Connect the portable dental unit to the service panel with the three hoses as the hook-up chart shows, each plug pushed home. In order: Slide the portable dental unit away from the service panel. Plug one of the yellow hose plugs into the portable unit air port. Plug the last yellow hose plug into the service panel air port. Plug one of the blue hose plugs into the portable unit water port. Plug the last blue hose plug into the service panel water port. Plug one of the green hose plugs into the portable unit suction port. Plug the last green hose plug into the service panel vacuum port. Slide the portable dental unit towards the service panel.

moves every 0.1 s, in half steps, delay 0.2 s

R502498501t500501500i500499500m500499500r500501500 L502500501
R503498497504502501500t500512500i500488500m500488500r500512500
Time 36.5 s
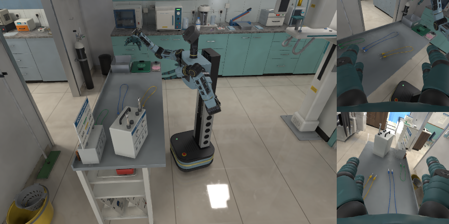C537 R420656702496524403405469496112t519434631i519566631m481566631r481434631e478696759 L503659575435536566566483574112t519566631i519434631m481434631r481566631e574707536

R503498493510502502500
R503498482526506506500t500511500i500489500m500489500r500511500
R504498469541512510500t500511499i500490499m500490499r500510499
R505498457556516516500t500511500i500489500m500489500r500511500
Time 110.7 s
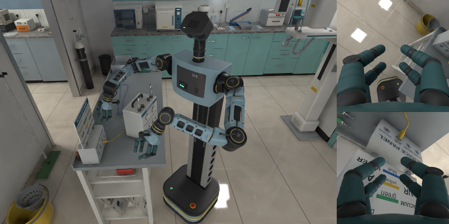C537 R392707511465593487561512421026t518479631i519521631m481521631r481479631e439653590 L466683412446581477441482579025t519521631i519479631m481479631r481520632e568660411

hold
hold
hold
B498498498
B490493493
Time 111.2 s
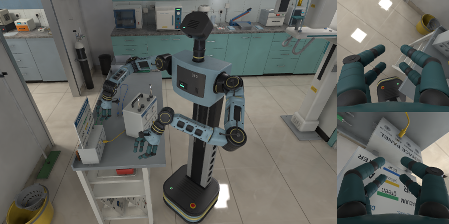C537 R391706511464592486561512422026t518479631i519521631m481521631r481479631e439652590 L466683412446581477441483579025t519521631i519479631m481479631r481520632e568660411

B479486486
B469480479
B460474472
B453470467
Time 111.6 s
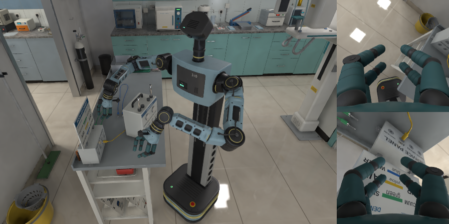C537 R392706521464593488559512420026t518479631i519521631m481521631r481479631e443651604 L464683420445581480443482580025t519521631i519479631m481479631r481520632e566660420

B448467464
B446466463
B447466463
B450468465
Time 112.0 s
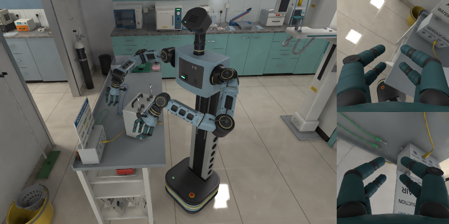C537 R397706557463592490552512416026t518479631i519521631m481521631r481479631e452651630 L459682450444581484450483585025t519521631i519479631m481479631r481520632e561660437

L504500495500500500500 B454471469
B461475474
B471481480
B482488487
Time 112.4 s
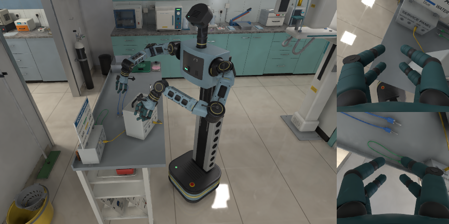C537 R405706598462592494543512411026t518479631i519521631m481521631r481479631e469652664 L457682485443581489459483590025t519521631i519479631m481479631r481520632e557660462

B493495494
hold
hold
hold
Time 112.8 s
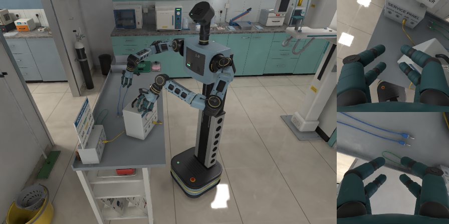C537 R411706615462592495539511409026t518479631i519521631m481521631r481479631e476652678 L458682500442581491463483591025t519521631i519479631m481479631r481520632e556660472

hold
hold
R507498505
hold
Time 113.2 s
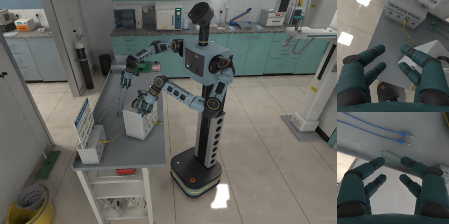C537 R410706613462592496539512409026t518479631i519521631m481521631r481479631e476652678 L457683498442581492463483591025t519521631i519479631m481479631r481520632e555660471

hold
hold
hold
hold
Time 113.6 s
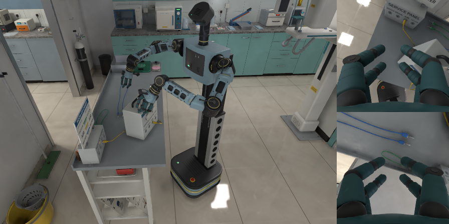C537 R410706613462592496539512409026t518479631i519521631m481521631r481479631e476652678 L457683498442581492463483591025t519521631i519479631m481479631r481520632e555660471

hold
hold
R503508499e499514497 L503510499e497510501
R503524499e499530497 L503526499e497526501
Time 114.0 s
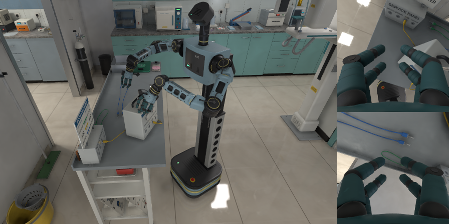C537 R410706613462592496539512409026t518479631i519521631m481521631r481479631e476652678 L457683499442581492463483591025t519521631i519479631m481479631r481520632e555660471

R503544499e499548497 L503544499e499544502
R504558500e501558498 L503558499e502554501
R504562501e501562498 L503562499e502556501
R504558501e501560498 L504560500e500556500
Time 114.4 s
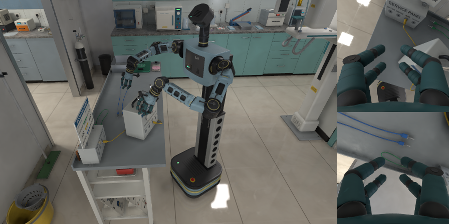C537 R410710613462592496539512409026t518479631i519521631m481521631r481479631e476655678 L457686499442581492463483591025t519521631i519479631m481479631r481520632e555663471

R504554501e499560497 L504554500e500556500
R503544499e498556499 L504546500e496554500
R503530499e498542499 L503530499e496540500
Re498524499
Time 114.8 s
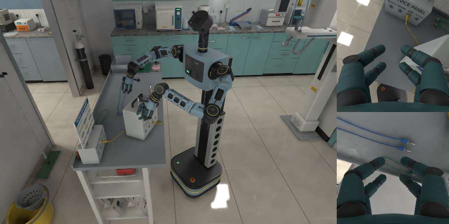C537 R410721613462592496539512409026t518479631i519521631m481521631r481479631e476667678 L457697498442581492463483591025t519521631i519479631m481479631r481520632e556675471

hold
hold
hold
R503506499503494499500
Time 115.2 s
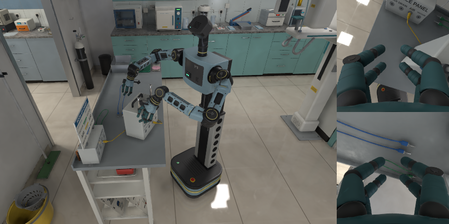C537 R410724613462592496539512409026t518479631i519521631m481521631r481479631e476669678 L457700498442581492463483591025t519521631i519479631m481479631r481520632e555677471

R499514497505484498500
R491532496513468494500
R483548493518452492500
R478566491524436488500
R475576488527424487500
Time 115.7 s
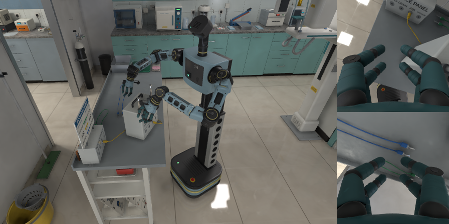C537 R409726613464593496546514412026t518479631i519521631m481521631r481479631e476671677 L457700498442581492463483591025t519521631i519479631m481479631r481520632e555677471

R473582487526418483500
R471582486525414480500
R473574487522414477500
R477566488519414473500
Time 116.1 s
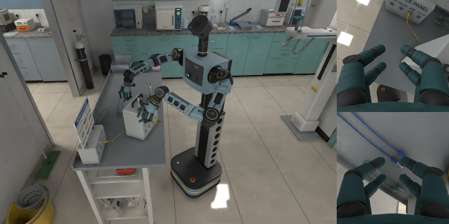C537 R405738611473596496577519440026t518479631i519521631m481521631r481479631e473679669 L457700498442581492463483591025t519521631i519479631m481479631r481520632e555677471

R480556490515420474500
R485548490512426475500
R490536492508442480500
R493522495505460487500
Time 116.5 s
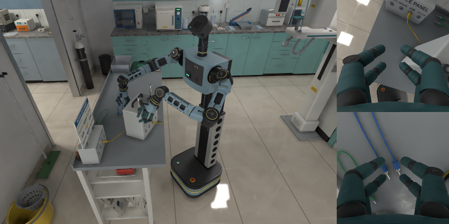C537 R401751609492600499599508491026t518479631i519521631m481521631r481479631e466684653 L457700498442581492463483591025t519521631i519479631m481479631r481520632e555677471

R498510499503478493500
R500504500501490498500
hold
hold
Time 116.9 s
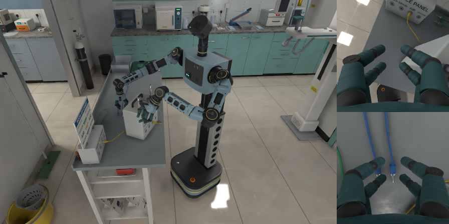C537 R399755609500600501599500513026t518479631i519521631m481521631r481479631e464685648 L457700498442581492463483591025t519521631i519479631m481479631r481520632e555677471

R504498500
hold
hold
hold
R502506501t500501500i500497499m500496499r500504499
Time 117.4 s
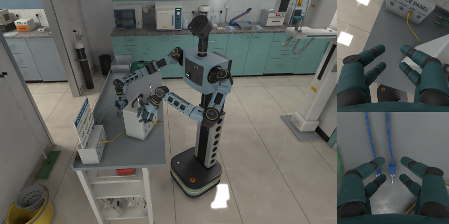C537 R399756608500600501599500514026t518479631i519521631m481521631r481479631e464685648 L457700498442581492463483591025t519521631i519479631m481479631r481520632e555677471

R502516501t500505498i500491497m500490497r500510497
R502530501500502500500t500502500i500496499m500496499r500504499
R502538501t500506499i500492498m500491498r500508498
R502542501t500498502i500504502m500505502r500495502
